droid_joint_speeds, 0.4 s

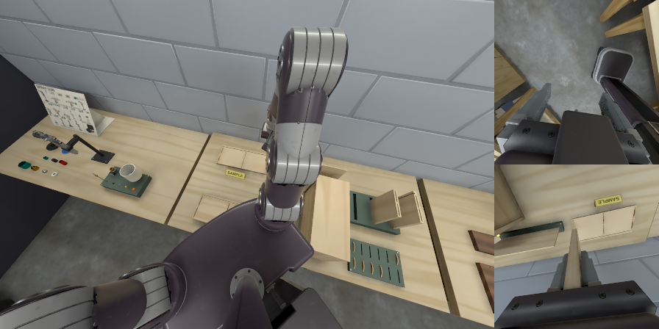R joints 37 12 9 134 -6 14 18, 306 -384 1137, 15 -14 -98, 76 65 2, 19. L joints 81 11 29 122 0 18 -81, 104 462 1080, 0 0 -100, 1 -100 0, 94. Torso joints 871. Base. Head -34 60. Camera -5 -38 1730, 41 -28 -87, -57 -82 0

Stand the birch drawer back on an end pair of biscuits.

[-0.75, 0.62, 0.06, -0.62, -0.06, 0.09, 0.62, 1.00, 0.00, 0.00, 0.00, 0.00, 0.00, 0.00, 0.00, 0.00, 0.000, 0.000, 0.000, 0.000, 0.00, 0.00]
